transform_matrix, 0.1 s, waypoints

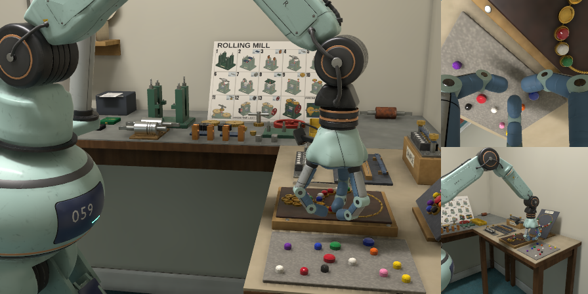R 537 19 42, -1 0 -100, 91 42 0, 19, tips 0 -17 132, 15 9 133, -15 9 133. Camera 682 -789 367, -38 89 -25, 92 39 -1
matrix: -0.425 0.905 -0.006 0.537 0.905 0.425 0.002 0.019 0.004 -0.004 -1.000 0.042; gripper: 0.019; thumb: 0.000 -0.017 0.132; index: 0.015 0.009 0.133; middle: -0.015 0.009 0.133

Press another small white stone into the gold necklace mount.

matrix: -0.444 0.896 -0.002 0.550 0.896 0.444 -0.003 -0.004 -0.002 -0.003 -1.000 0.040; thumb: 0.000 -0.018 0.132; index: 0.016 0.008 0.133
